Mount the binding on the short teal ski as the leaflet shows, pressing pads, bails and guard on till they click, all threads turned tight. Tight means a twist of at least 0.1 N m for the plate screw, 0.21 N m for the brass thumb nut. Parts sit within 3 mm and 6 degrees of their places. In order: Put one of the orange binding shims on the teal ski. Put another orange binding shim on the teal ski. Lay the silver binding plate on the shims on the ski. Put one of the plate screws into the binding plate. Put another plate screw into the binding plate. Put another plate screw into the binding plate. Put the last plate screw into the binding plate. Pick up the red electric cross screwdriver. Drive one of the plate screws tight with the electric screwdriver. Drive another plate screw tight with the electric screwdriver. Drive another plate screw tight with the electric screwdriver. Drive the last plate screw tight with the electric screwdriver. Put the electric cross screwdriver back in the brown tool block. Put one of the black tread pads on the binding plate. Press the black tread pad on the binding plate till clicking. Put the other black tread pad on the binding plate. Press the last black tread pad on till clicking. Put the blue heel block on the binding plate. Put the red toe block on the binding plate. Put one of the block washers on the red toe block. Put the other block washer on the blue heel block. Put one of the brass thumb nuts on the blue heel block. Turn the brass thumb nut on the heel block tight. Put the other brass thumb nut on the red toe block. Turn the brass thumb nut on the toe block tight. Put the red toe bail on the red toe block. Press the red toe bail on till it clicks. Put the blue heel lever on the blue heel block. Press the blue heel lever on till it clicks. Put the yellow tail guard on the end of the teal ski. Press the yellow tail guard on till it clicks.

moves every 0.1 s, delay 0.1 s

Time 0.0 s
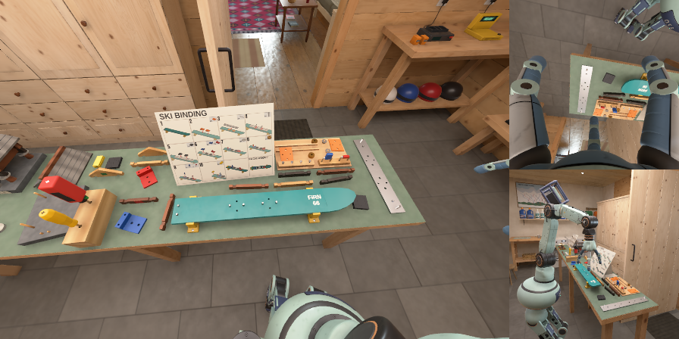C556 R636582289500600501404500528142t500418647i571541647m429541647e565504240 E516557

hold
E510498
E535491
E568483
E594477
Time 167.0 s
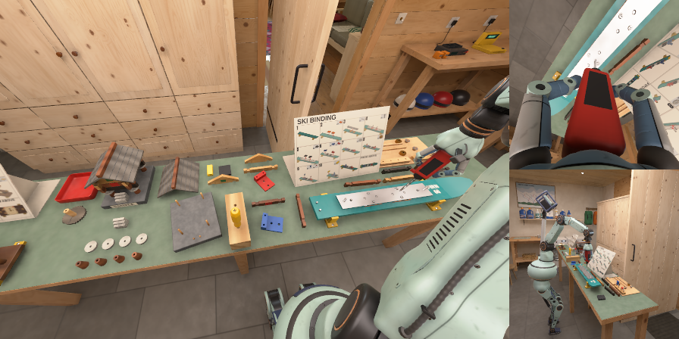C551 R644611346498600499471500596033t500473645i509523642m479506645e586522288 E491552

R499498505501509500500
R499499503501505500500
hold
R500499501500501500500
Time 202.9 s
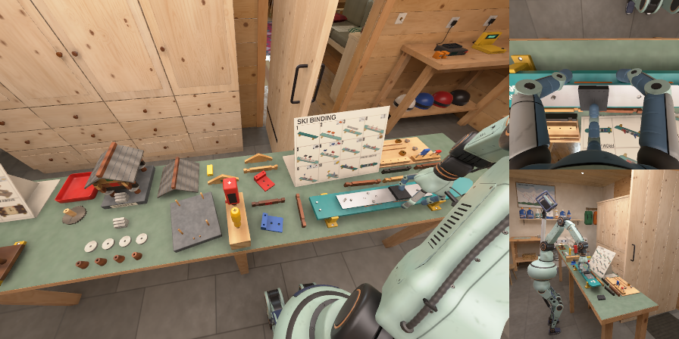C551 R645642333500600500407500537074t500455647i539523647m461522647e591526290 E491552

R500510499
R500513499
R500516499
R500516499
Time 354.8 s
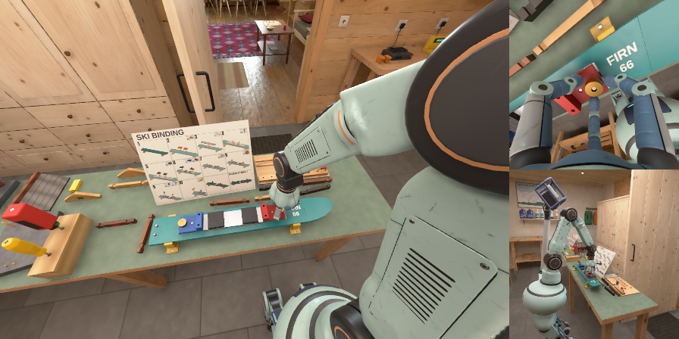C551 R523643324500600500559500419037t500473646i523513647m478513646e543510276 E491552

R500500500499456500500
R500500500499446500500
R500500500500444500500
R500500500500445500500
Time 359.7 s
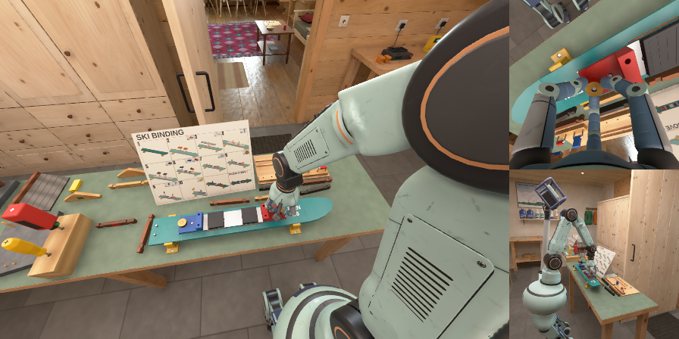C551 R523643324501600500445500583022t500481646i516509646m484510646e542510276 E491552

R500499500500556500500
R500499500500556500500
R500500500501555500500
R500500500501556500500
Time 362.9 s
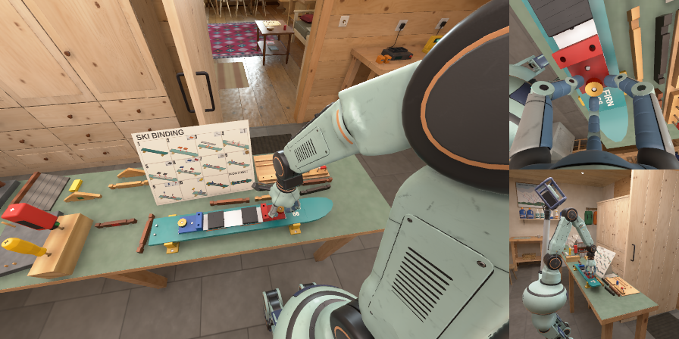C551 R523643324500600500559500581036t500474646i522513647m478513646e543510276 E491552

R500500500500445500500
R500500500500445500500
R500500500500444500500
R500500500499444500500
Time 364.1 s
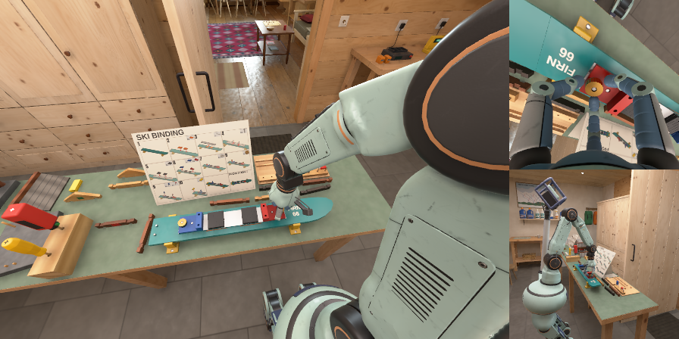C551 R523643324500600500404500472036t500474646i522513647m478513646e543510276 E491552

R500500500500445500500
R500500500500445500500
R500500500500445500500t500504500i496497500m504498500
R500500500500443500500
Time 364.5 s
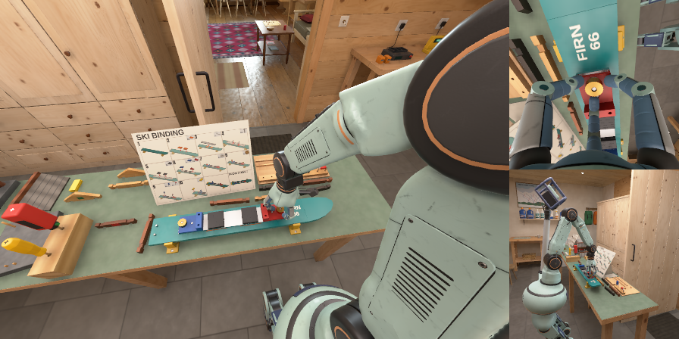C551 R523643324500600500456500410036t500474646i522513647m478513646e543510276 E491552

R500500500500448500500t500504500i496498500m504498500
R500500500500468500500t500504500i495498500m504498500
R500500500500488500500t500504500i495498500m504498500
Rt500504500i500499500m504498500
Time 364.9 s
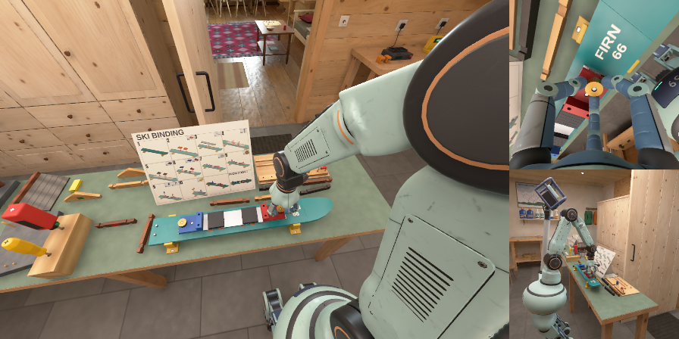C551 R523643324500600500514500401025t500480646i518511647m482510647e543510276 E491552

Rt500501499i497498498m503498498
Rt500504498i492495496m507496496
Rt500506497i490494495m509495495
R500500500500504500500m508495496
R500500501500523500500
R500500501500544500500
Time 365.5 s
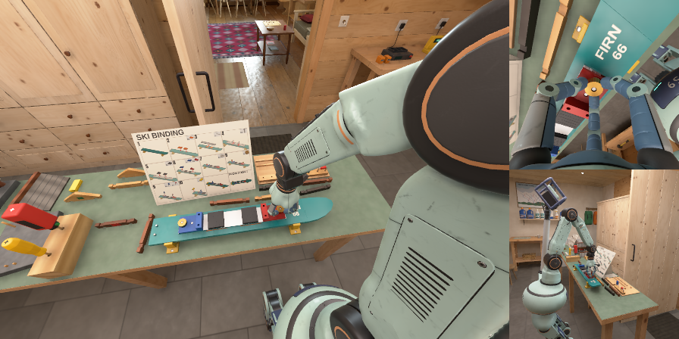C551 R523643324500600500513500401023t500481646i517510646m484510646e543510276 E491552

R501500500500554500500
R501500500500556500500i490494496m508494496
R500500500500555500500t500507497i489493495m510493495
R500500500500555499500t500508496i488493494m511493494
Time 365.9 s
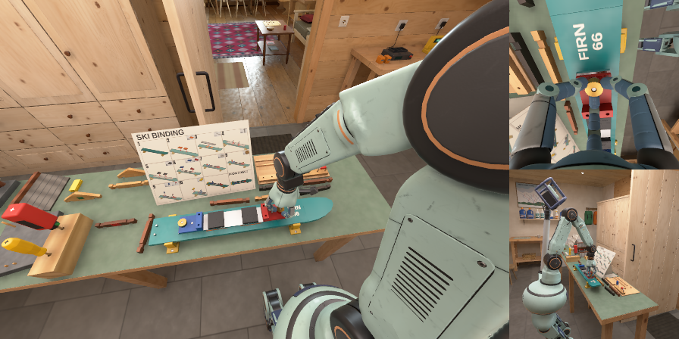C551 R523643324500600500444500417022t500481646i516510646m484510646e543510276 E491552

R501500500500555499500
R501500500500555500500
R501500500501556500500t500508497m510492495
R501500500501556500500
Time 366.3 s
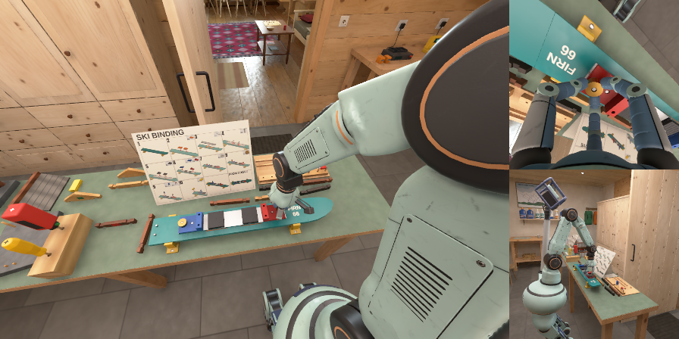C551 R523643324500600500401500485022t500481645i516510646m484510646e543510276 E491552

R500500500500556500500
R500500500500556500500
R501500500500556500500
R501500500500556500500
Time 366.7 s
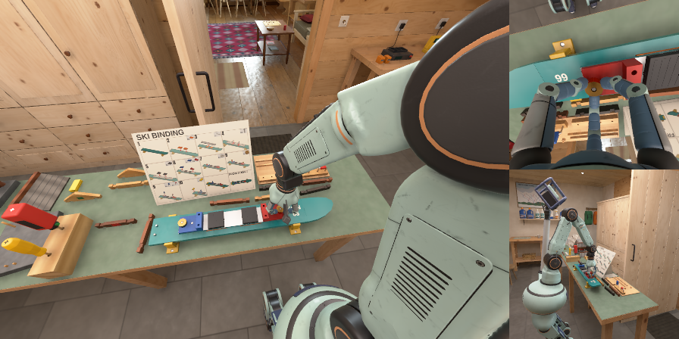C551 R523643324500600500422500563022t500481646i516510646m484510646e542510276 E491552

R500500500500556500500
R500500500500556500500
R500500500500556500500
R500500500501556500500
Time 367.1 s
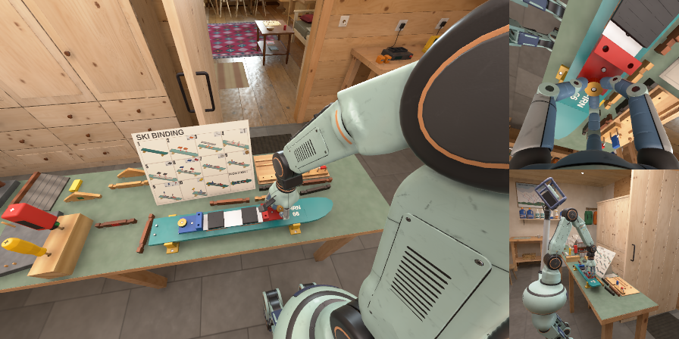C551 R523643324500600500494500600022t500481646i516509646m484509646e542510277 E491552

R500500500501556500500
R500500500500555500500
R500500500500556500500
R500500500500556500500
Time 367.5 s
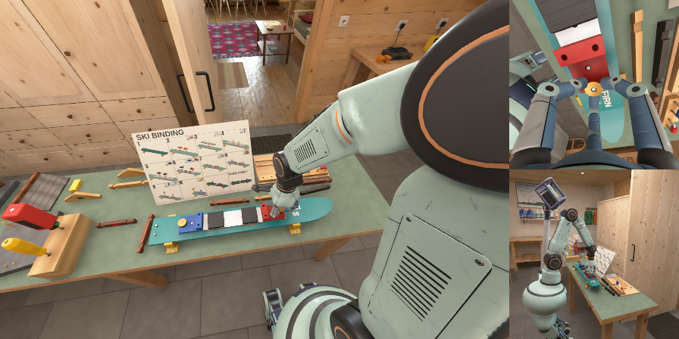C551 R523643324500600500570500572022t500481646i516510646m484509646e542510277 E491552

R500500500500556500500
R500500500500555500500
R500500500500556499500
R500500500500556499500
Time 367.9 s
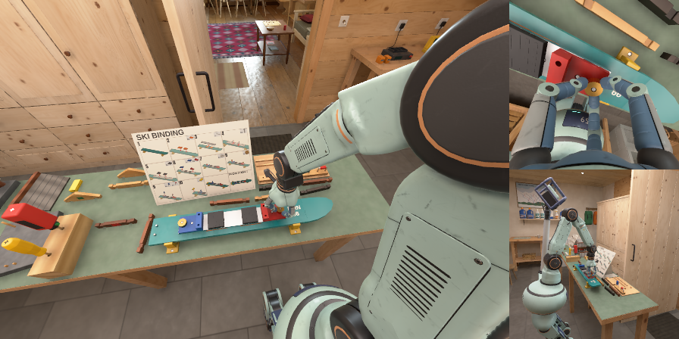C551 R523643324500600499600500497022t500481646i516510646m484509646e543510277 E491552

R500500500501556500500
R500500500501552500500t500507497i492495496m508494496
R500500500500533500500t500502499i497498499m503498499
R500500501500512500500t500499500i501501500m499501500
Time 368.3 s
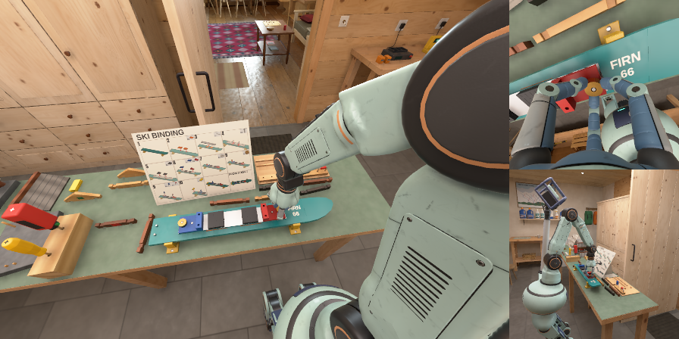C551 R523643324500600500567500426022t500481646i516510646m484509646e543510277 E491552

Rt500497500i503502500m497502500
Rt500495500i504503500m496502500
Rt500494500i505503500m495502500
Rt500496500i504502500
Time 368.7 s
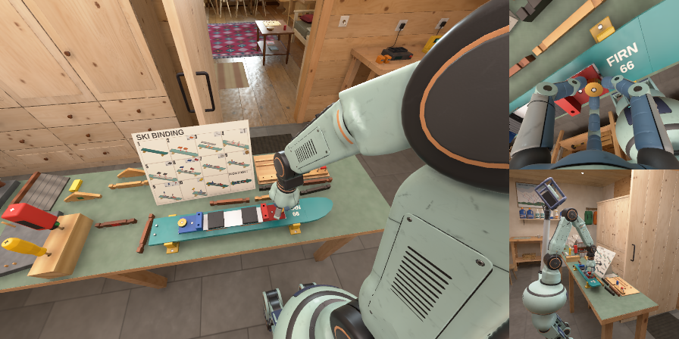C551 R523643324499600500558500419028t500478646i519511646m481511646e543510277 E491552

hold
R500500499500496500500
R500500500500476499500
R500500500500455499500
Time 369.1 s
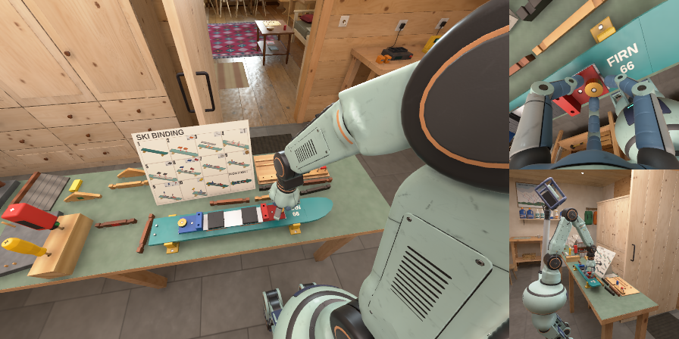C551 R523643324500600500560500420036t500474646i522513646m477513647e543510277 E491552

R500500500500445500500
R500500500499442500500
R500500500499442500500
R500500500500441501500
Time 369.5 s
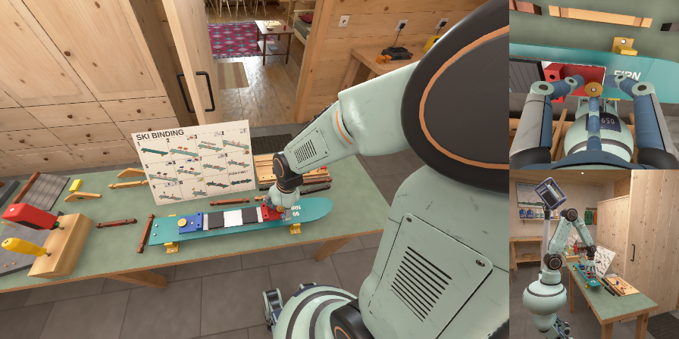C551 R523643324500600500598500482037t500474646i523513647m477513647e542510277 E491552

R500500500500442501500
R500500500500443500500
R500500500500441500500
R500500500499442500500
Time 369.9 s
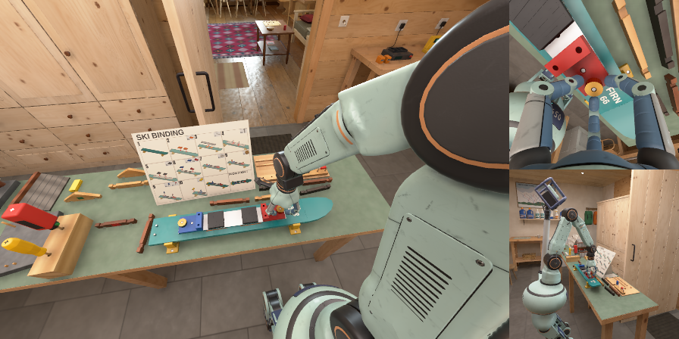C551 R523643324500600500577500564037t500474646i523513647m477513647e542510277 E491552

R500500500499441500500
R500500500500442500500
R500500500500443500500
R500500500500442500500
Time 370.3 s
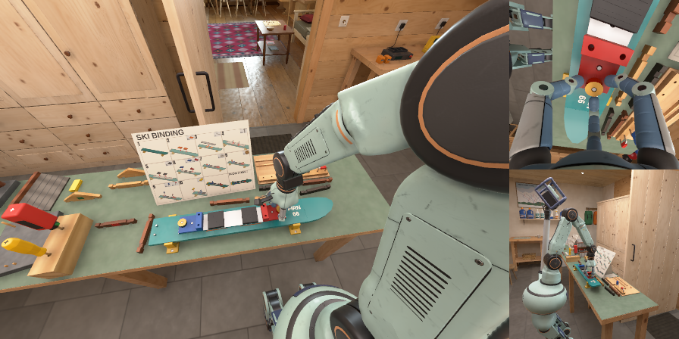C551 R523643324500600500501500600037t500474646i523513647m477513647e542510277 E491552

R500500500500442500500
R500500500500442500500
R500500500499442500500
R500500500499443500500
